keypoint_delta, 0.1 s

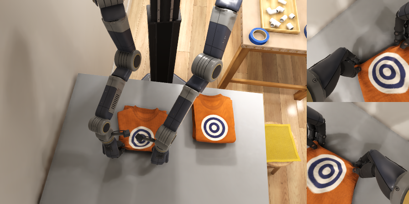R -164 1083 219, 25 91 32, -6 35 -94, 0, tips 19 40 125, 22 55 127, 4 54 123, -12 46 122, -28 49 109. L -7 1084 197, -7 92 39, 13 -38 92, 0, tips 12 -40 123, 22 -55 127, 1 -55 126, -12 -47 122, -28 -49 109. Base. Camera 1890, -1 92 39, 100 1 0

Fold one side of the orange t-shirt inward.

R499498498501500500501500500t498511494i499497498m500506501r500511501l498512501 L500498498500502497501498505t504495497i499497499m502494499r499483501l498484502
